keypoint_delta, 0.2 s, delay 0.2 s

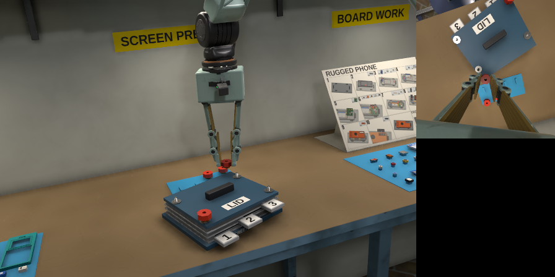R 17 365 935, -1 100 1, -99 -1 11, 28. Base. Camera 1277, -3 31 95, 100 9 0

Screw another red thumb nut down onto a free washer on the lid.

R523501480474500507529500486 B500500500
